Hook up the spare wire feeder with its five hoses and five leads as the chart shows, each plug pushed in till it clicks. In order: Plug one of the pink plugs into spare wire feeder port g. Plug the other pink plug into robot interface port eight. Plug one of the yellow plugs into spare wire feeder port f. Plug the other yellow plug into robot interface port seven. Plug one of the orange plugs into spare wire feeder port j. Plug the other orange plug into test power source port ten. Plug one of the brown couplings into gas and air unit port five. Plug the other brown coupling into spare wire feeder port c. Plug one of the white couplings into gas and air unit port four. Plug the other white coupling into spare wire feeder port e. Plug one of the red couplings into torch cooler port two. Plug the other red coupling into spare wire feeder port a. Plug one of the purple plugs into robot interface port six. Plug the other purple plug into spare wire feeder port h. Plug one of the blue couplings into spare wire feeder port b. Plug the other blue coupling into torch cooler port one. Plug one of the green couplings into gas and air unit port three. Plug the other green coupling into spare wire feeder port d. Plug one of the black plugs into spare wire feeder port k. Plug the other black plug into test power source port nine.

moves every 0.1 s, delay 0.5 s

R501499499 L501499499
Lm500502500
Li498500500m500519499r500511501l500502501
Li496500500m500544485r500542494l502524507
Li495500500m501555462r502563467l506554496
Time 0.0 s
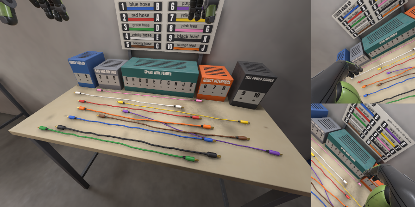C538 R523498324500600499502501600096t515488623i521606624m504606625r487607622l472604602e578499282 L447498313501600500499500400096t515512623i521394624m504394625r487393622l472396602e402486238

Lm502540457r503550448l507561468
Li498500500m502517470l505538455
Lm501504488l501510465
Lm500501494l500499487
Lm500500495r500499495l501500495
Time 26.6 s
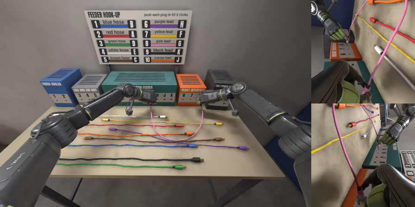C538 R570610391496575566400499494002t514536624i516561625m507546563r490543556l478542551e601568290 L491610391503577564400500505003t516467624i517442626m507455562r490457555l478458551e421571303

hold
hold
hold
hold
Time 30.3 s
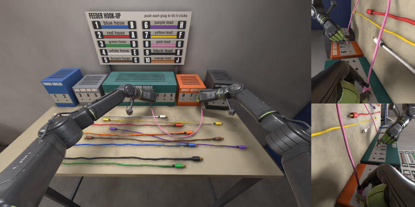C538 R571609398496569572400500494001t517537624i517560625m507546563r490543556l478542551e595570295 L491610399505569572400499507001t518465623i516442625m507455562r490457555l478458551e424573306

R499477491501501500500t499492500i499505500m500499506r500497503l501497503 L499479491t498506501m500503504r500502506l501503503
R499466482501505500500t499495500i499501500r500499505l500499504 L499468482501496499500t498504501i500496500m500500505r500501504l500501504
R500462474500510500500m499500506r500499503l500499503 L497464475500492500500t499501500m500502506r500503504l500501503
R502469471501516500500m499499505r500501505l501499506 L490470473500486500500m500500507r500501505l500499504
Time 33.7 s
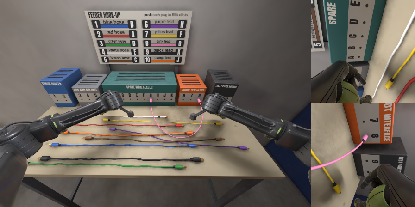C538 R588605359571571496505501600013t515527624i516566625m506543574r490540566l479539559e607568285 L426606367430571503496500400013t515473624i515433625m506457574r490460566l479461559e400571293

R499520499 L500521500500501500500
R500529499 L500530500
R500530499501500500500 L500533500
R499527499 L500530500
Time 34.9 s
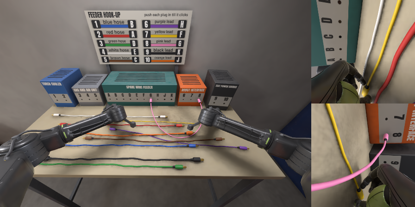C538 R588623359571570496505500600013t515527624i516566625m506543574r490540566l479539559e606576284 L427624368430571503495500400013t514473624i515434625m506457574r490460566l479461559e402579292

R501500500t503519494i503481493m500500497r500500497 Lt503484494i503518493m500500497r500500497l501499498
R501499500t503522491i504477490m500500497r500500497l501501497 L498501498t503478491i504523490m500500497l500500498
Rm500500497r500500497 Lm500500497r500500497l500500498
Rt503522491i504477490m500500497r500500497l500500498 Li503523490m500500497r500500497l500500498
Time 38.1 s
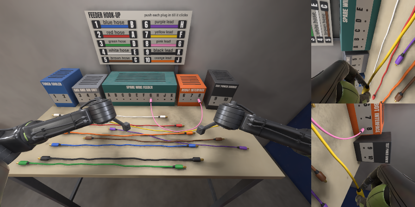C538 R585594332571570496505500600003t516535623i516560625m506545563r490543556l478542551e617565275 L429594340430571504494500400003t515466624i516441625m506455562r490457556l478458550e391569287

R492457497508484499500e511481488 L513458496508514501500
R489453498509481498500e511480487 L518453497509517501500
R487458503509479497500 L523457501509520502500
R485467509507477496500t500510497 L527465505508522504500
R484474514506476495500t500513496i502487495 L530473508507523505500t501487496i502513496
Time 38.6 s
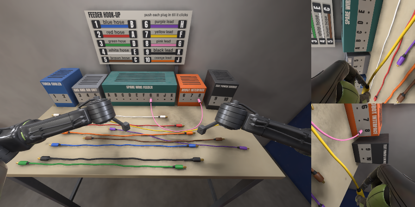C538 R585590332571570501501497600003t516535623i516560625m506545563r490543556l478542551e617564274 L430591340430571509490502401003t515466624i516441625m506455562r490457556l478458550e390567286

R483479516505476495500t501516495i503484494 L531478510505523505500t501484495i503516495
R483482517505476495500t502519493i503482492 L532483512504524505500t501481493i503518493
R483484518505476494500t503521491i504480491 L532485513504524505500t502479492i504521491e499494500
R483487518504476494500t503524490i504477490 L532486513504524506500t503477490i504524489
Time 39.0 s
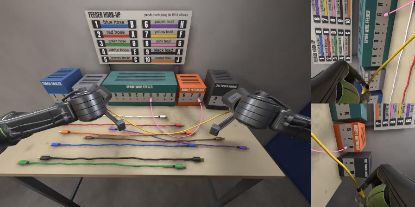C538 R580572334569566530472486595003t516535623i516560625m506545563r490543556l478542551e622557270 L439573342434566536464514408003t515466624i516441625m506455562r490457556l478458550e389560287

R483489519503475494500t503525489i504476489 L532487513504524506500t504474489i501526487
R483493522502475494500 L532492515503524505500t507476489
R484497525501475495500t505523490 L530496518502524505500t510475490
R485506528499476495500 L527507524499523504500t510474489i504525488
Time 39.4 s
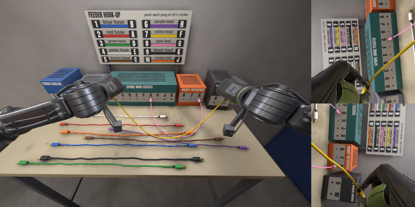C538 R572564342558558557440483578002t515535623i516559625m506545563r490543556l478542551e624555264 L453564348446558561434516427002t515465624i517441625m506455562r490457556l478458550e390557288

R487516532497477496500t507524490 L523519529496522504500
R491528533494481497500 L515531531492518503500
R495537533491485498500 L508539531490513501500
R497543531489488499500 L504543530489511501500
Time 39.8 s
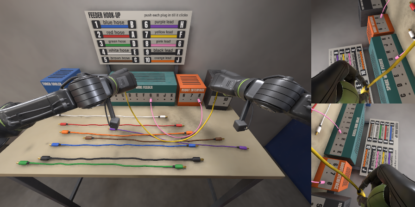C538 R564560352538551577415487551001t512536623i517559625m506545563r490543556l478542551e625554262 L468559355466551579412512455001t511464623i517442625m506455563r490457556l478458550e391556289

R497543530489489499500 L503543529489510501500e514505510
R498543529489490498500t506521492i503479491 L502543529489509501500t502473488e516505511
R498541528490490498500t506517494i502482493e474514530 L503541528490509501500
R498535522491492499500t506520492i501479491e475511527 L503534522492508501500
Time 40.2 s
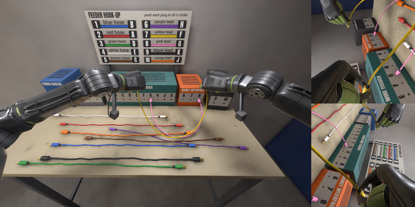C538 R559569366516555582403494523001t513536623i517559625m506545563r490543556l478542551e623555267 L477569367487556582402505481002t517465624i516442625m506455563r490457556l478458550e393557291

R498522516494494499500t506523490i499476488 L502522515494506501500
R499512506t505521491i499478489 L500512506t502476490i504522490
Rt505513496i494485494 Lt501484495i503514495
Rt506509497i498490496 Lt500488496i501510496
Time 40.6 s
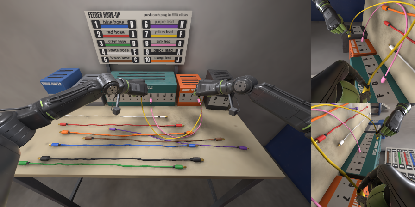C538 R558587379505568573400498509001t515536623i521559625m506545563r490543556l478542551e615559278 L479588380497568573400501494002t517465624i516442625m506455563r490457556l478458550e399559295

R499498499i500491497
Rt501511496i501492497 Lt501488496
Rt499510497i501491497
hold
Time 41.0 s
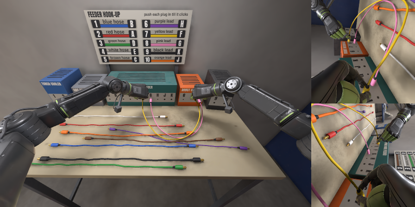C538 R557597385500573568400500501001t515535623i518559625m506545563r490543556l478542551e607563285 L480597385501573568400500501002t516465624i517442625m506455563r490457556l478458550e406563298

R499498498
Rt499511497i501489497
R499498498
hold
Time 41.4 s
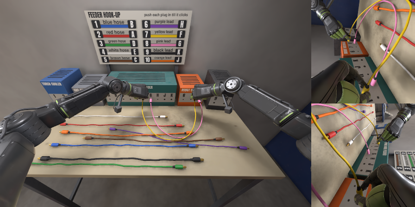C538 R557597385501573568400500501002t519535623i516560625m506545563r490543556l478542551e607563285 L480597385501573568400500501003t515465624i516440625m506455563r490457556l478458550e406563299

hold
hold
hold
R501509501499497500500 L498510502499501500500
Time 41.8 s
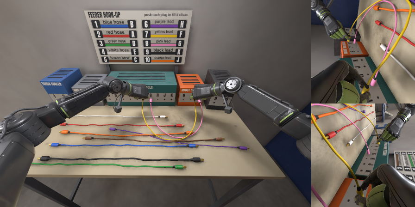C538 R557597385501573568400500501002t518535624i516560625m506545563r490543556l478542551e607563285 L480597385501573568400500501003t515465624i516440625m506455563r490457556l478458550e406563299

R503520504499495500500t499510497i502488496 L497521505
R502525506498494500500 L497526507
R501521507499495500500 L498522508
R500515507 L498517508
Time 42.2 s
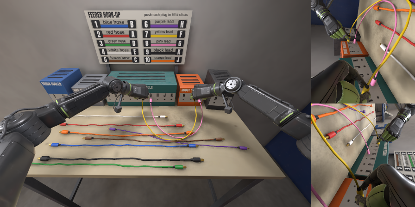C538 R557597385501573568400500501002t517535624i516560625m506545563r490543556l478542551e607563285 L480597385501573568400500501003t515465624i516440625m506455563r490457556l478458550e406563299

R500511507500499500500 L499511508
R500504504 L499506504500500500500
L500501501
hold
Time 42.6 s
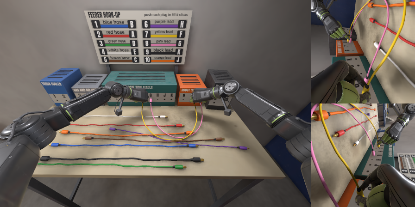C538 R558605387496574567400500494002t516535624i516560625m506545563r490543556l478542551e604567287 L479605388501574567400500502003t515465624i516440625m506455563r490457556l478458550e408567299

L500498498
hold
Lt500489496i502512496
hold
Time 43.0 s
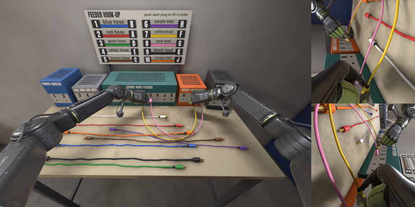C538 R558609390494574567400499493002t516535624i516560625m506545563r490543556l478542551e600570290 L479610391501574567400500502003t515465624i516440625m506455563r490457556l478458550e411570300

R499499500500501500500 L499499500
R498499501500502500500 L500499502
R498499503500503500500 L500499504
R499499504 L500499505
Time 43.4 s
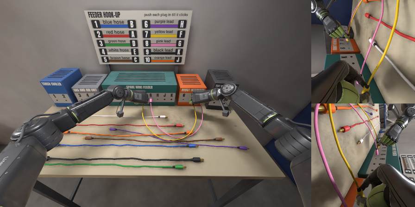C538 R558609390495574567400499493002t516535624i516560625m506545563r490543556l478542551e600570290 L479610391501574567400500502003t515465624i516440625m506455563r490457556l478458550e411570300

R499499504 L500499504
R499498504 L500499504
R499498503t499511497 L499498503
R500499502500500500500 L499498502t501487496i502513496
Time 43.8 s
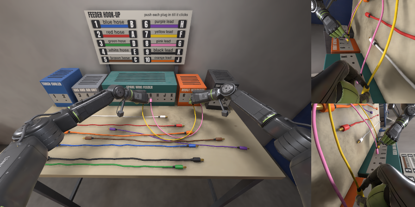C538 R558609391496574567400499495002t516535624i516560625m506545563r490543556l478542551e600570290 L479610392501574567400500502003t515465623i516441625m506455563r490457556l478458550e412570300

Rt499514495i502485494 Lt501484495i503516495
Rt500516494i503483493 Lt501482494i503519493
R499499500t501519492i504480492 Lt501479492i503521491
Rt501522491i504478491 Lt502476490i504524489
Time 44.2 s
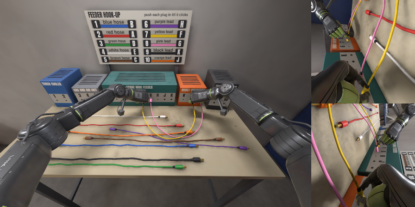C538 R558609393497575567400499496002t516535624i516560625m506545563r490543556l478542551e598570292 L479610394501574567400500502003t515465623i516441625m506455563r490457556l478458550e414571301

Rt501525489i504476489 Lt503474489i505526488
Rt501525489i502474488
Rt502525489
hold
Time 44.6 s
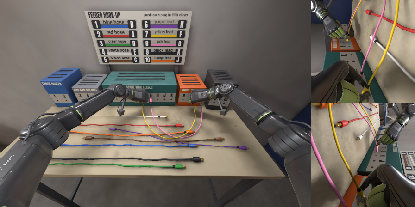C538 R558609393497575566400499496002t515535624i516559625m506545563r490543556l478542551e597570293 L479610395501574567400500502002t515465624i516441625m506455563r490457556l478458550e415571302

hold
R500499500503500500500 L498499500503501500500
R500500500506500500500t503529486i504470484 L497500501505503500500t503470486i505530485
R500500502507500500500i504469484 L496500502505503500500t504469485i506531484
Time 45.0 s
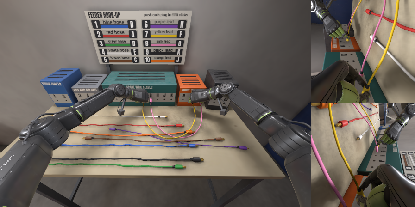C538 R558609393497575567400499496001t515536623i517559625m506545563r490543556l478542551e597570292 L479610395501574567400500502002t515465624i516441625m506455563r490457556l478458550e415571302

R500499505506500500500i505469483 L497501505504502500500
R500499507 L498500507503501500500i506531483
R500499509 L497499509
R500499511501500500500 L497499511501500500500
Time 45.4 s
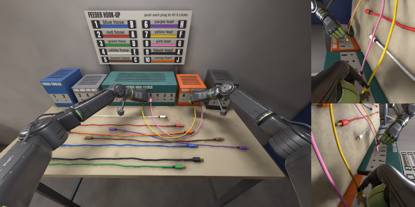C538 R558609393497573568400499496001t515536623i517560625m506545563r490543556l478542551e597570292 L479610395502572569400500503002t515465623i516441625m506455563r490457556l478458550e414571301

R500499512 L497500512
R501499509
Rt503530485i506470484 L497500508
hold
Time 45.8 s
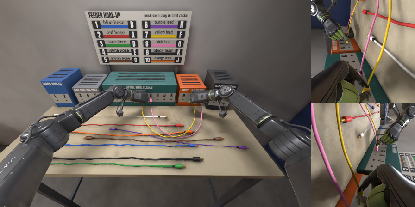C538 R558610395496569573400500495001t515536623i516559625m506545563r490543556l478542551e598573292 L479611397504569572400500507001t516464623i516441625m506455563r490457556l478458550e415573302

R501499508 Lt501470486
hold
hold
R500499503t500516494i502484494 L498500503t500484494i503517493
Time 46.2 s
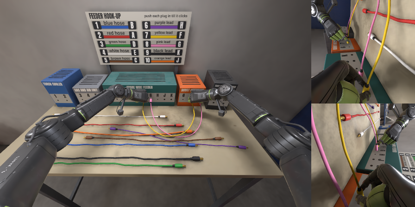C538 R558610398496569573400500495001t517536623i516559625m506545563r490543556l478542551e595573295 L479610399505569572400500507001t517464623i516441625m506455563r490457556l478458550e417573304

R499499499t499500500i500499500 L499499499t501500500i500501500
R499499499t500498500i500502500 L500499498t500502500i500498500
R499498499t500497500i500504500e503496499 L499498498t500504500i499496500
R499490496t500493500i500507500m500500502r500499502l500499501 L499490496t499508500i499493500m500500502r500501502l500501501
R499478491t499491500i499507500m500497504r501496503l501498505 L499479491t499508500i500492500m500503504r500504504l501503503e491486500
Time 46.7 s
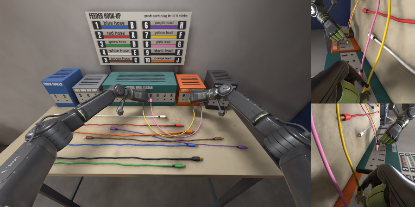C538 R558609398496569572400500495001t517536623i516559625m506545563r490543556l478542551e595572295 L479610399505569572400500507001t517464623i516441625m506455563r490457556l478458550e417573304

R499468482500504500500t498493501i499504501m500499506r500499505l500499504 L500468482500496500500t499505501i500496500m500500505r500501505l500502504e483480497
R500463475500509500500t498497501i499501500m500500506r500499504l501498504 L500464475500491500500m500502506r500501503l501501506
R506469473500515500500t499500501m500500503r500501505l501499504 L500471474500485500500m500500503r500499505e483487494
R512478474500519500500m500500502l501499504 L499481477500480499500m500500502l501500504e490494496
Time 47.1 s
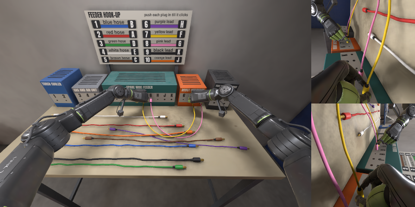C538 R558610396496568573400500495005t517533623i516562625m506545563r490543556l478542551e597572291 L479610396504569572400499506006t517467624i516438625m506455563r490457556l478458550e415573301

R517488478500521501500m500500502r500501503 L500490482499477499500m500500502l500500502e497501498
R521494481499523501500m500500502r500500502 L499495486499475499500m500500502r500500502e505504502
R524499484499524501500m500500502l500500501 L499499489500475499500m500500502l500500501
R525499485500525501500m500500502r500499501 L498500490500475499500m500500502r500501501
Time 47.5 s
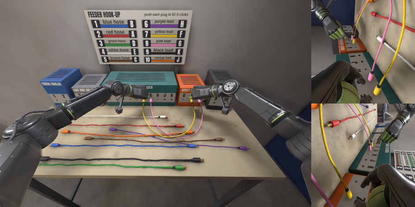C538 R558598389501568573400500502016t515525624i515569626m506543569r490541560l478540555e606565286 L479599390500569573400499500016t515474624i515431625m506457568r490459561l478460555e408565299

R525500486500525501500m500500502r500499501 L498501490500475499500m500500502r500501501
R526499488500525501500m500500502 L498501491500475499500m500500502
R526500490500525501500 L498502491500475500500m500499502
R526499492500525500500m500501501 L498503491500475500500
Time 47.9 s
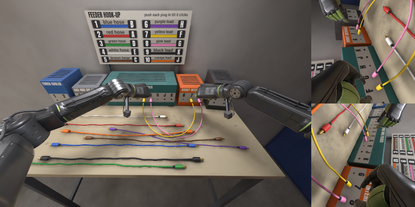C538 R566593380523569569405500532015t515526625i515568625m506543571r490541565l479539559e616558277 L478594382478570568405499470015t515474625i515431625m506457571r490459565l478461559e406565298

R526500493499525500500 L498504491500475500500
R525500495499524500500 L497504491499475500500e528498509
R525500496500524500500 L497504491499475500500e529494509
R526500497500525500500 L497503491500475500500e528495507
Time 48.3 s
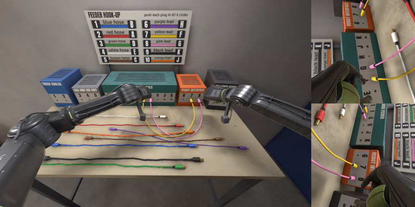C538 R578593374545569556423499563015t515526625i515568625m507543573r490540566l479539560e619558272 L477595378456570556422501438015t515474625i515431625m506458573r490460566l478461560e412568301

R526500498499525500500 L497504491499476499500
R526500498499524500500 L497503492499476499500
R522500498500520500500 L497503493500480500500
R516500498500515500500 L497502494500485500500
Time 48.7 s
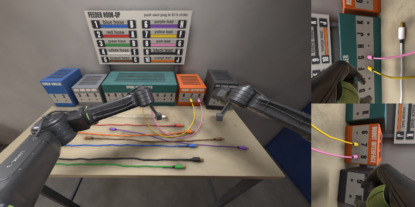C538 R590594370562570536450500587015t515526625i515568625m507544574r490540566l479539560e618560273 L475597374439570536450500414015t515474625i515431625m506457574r490460566l479461560e423569305

R508499499500509500500 L497501496500491500500
R502498499
hold
hold
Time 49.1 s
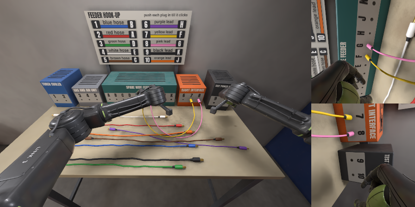C538 R602595369570571511484500599015t515526625i515568625m507544574r490540566l479539560e615560277 L474599370431571511484500401015t515474625i515431625m506457574r490460566l479461560e434568307

hold
B499504500
B497512500
B494522500
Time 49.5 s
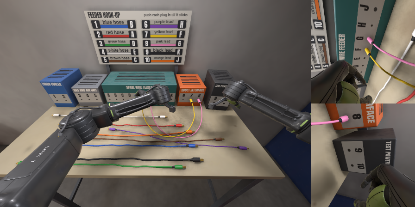C538 R607595368571571500499500600015t515526625i515568625m507544574r490540566l479539560e613561279 L473600368430571501499500400015t515474625i515431625m506457574r490460566l479461560e439568307

B490531500
B488540499
B486549499
B484555499
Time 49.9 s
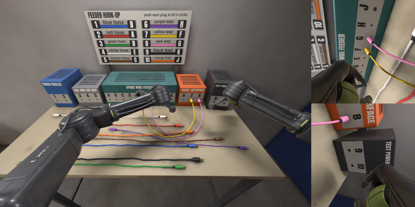C538 R607595368570571500499500600015t515526625i515568625m507544574r490540566l479539560e613561279 L473600368429571501499500400015t515474625i515431625m506457574r490460566l479461560e439568307

B482560499
B481563499
B481566500
B481566500
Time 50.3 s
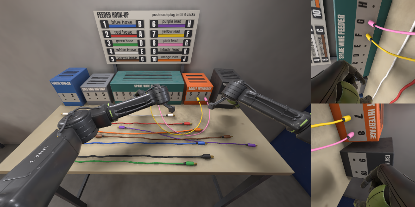C538 R606595368571571501499500600015t515526625i515568625m507544574r490540566l479539560e615561280 L472600368429571501499500400015t515474625i515431625m506457574r490460566l479461560e440569308

B481565499
L500499499 B482563499
B483559499
B484553499
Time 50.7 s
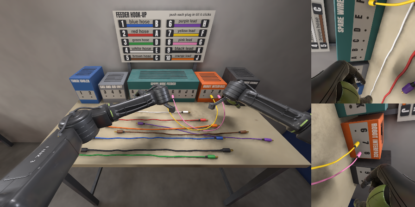C538 R607595368571571501499500600015t515526625i515568625m507544574r490540566l479539560e616561280 L473600368429571501499500400015t515474625i515431625m506457574r490460566l479461560e442569308

B486546499
B489539500
B491531500
B494521500
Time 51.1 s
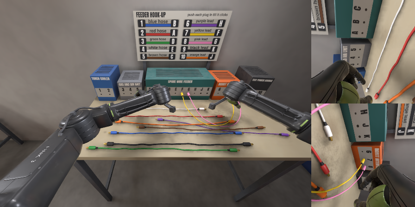C538 R607595368571571501499500600015t515526625i515568625m507544574r490540566l479539560e617561280 L473600368430571501499500400015t515474625i515431625m506457574r490460566l479461560e443569308

B497510500
hold
hold
hold
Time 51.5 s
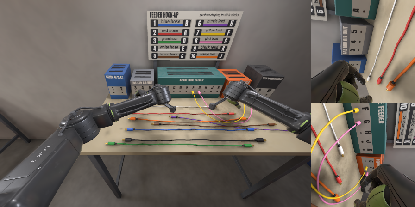C538 R607595368571571501499500600015t515526625i515568625m507544574r490540566l479539560e616561280 L474600368430571501499500400015t515474625i515431625m506457574r490460566l479461560e442568308

hold
hold
hold
hold
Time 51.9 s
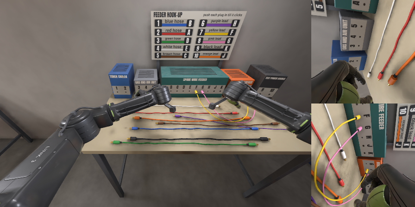C538 R607595368571571501499500600015t515526625i515568625m507544574r490540566l479539560e614561280 L473600368430571501499500400015t515474625i515431625m506457574r490460566l479461560e440568307

hold
hold
L499501499
L498511501500501500500
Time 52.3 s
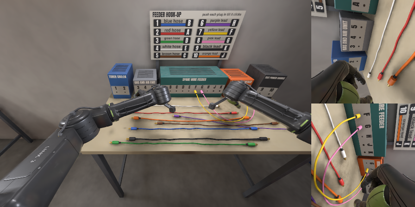C538 R607595368571571501499500600015t515526625i515568625m507544574r490540566l479539560e613561279 L473600368429571501499500400015t515474625i515431625m506457574r490460566l479461560e439568307

L497524504
L496536506500502500500
L497542506
L497540504501502500500
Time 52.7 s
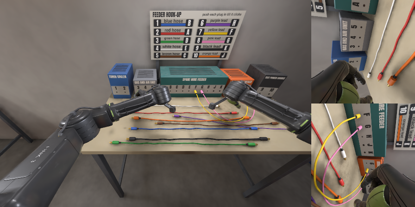C538 R607595368571571501499500600015t515526625i515568625m507544574r490540566l479539560e613561279 L473600368429571501499500400015t515474625i515431625m506457574r490460566l479461560e439568307

L498532501
L499519500
L499508499
L499501499
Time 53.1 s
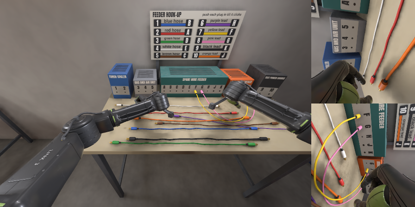C538 R607595368571571501499500600015t515526625i515568625m507544574r490540566l479539560e613561279 L472612370429571502497499400015t515474625i515431625m506457574r490460566l479461560e439573306

hold
Lt501501500
hold
Lt501495500i500504500
